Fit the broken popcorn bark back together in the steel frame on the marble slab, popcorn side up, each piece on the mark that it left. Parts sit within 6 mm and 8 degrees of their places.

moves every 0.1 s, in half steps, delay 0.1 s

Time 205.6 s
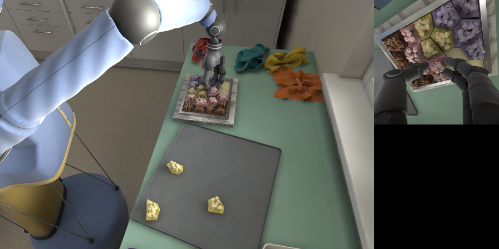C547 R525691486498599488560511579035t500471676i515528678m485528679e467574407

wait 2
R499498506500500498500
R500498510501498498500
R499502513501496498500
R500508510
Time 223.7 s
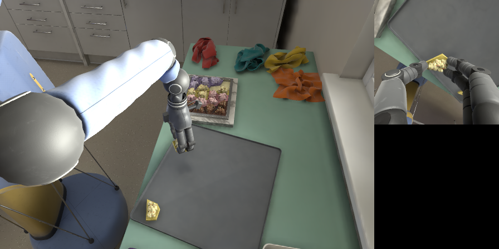C547 R491685406498600500538501407040t500467677i515533679m485528678e450565312

R547498622497562503500e559516615
R549498624498564500500e555522616
R549500624498564500500e550526618
R548498626496564501500
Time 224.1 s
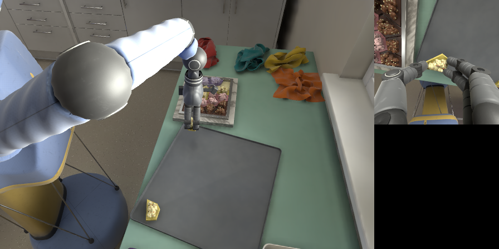C547 R503685432494600498490498400040t500467677i515533679m485528678e463566339

R548498626494562499500
R550498626496562499500
R550498626496564499500
R549498624494564499500
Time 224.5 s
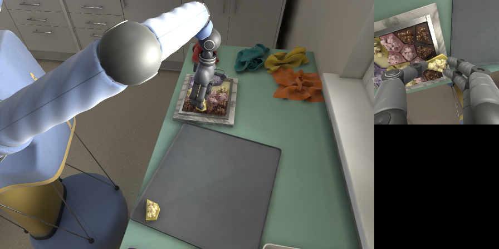C547 R514685460491600497445493417040t500467677i515533679m485528678e472572367

R546498620494560499500
R545500615494556499500e493540646
R538502598493550498500e479524639
R530500579495540497500e470512619
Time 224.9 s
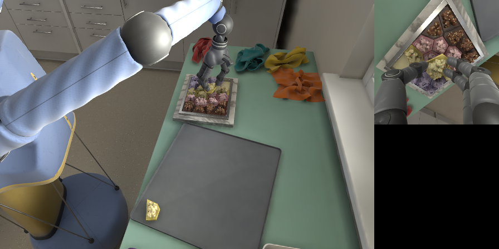C547 R526685486488599497413488451040t500467677i515533679m485528678e473581399

R521506551497526497500e475508582
R513516528497514497500e484510551
R506520509500506498500e499512521
R502522501t500508498i500491498m500496499
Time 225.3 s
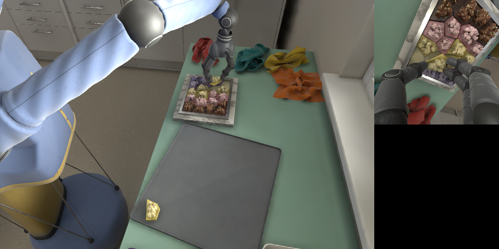C547 R531687499487599496405487472040t500467677i515533679m485528678e468583419

R500514498t500507498i500492498m500497499
R498506500
hold
hold
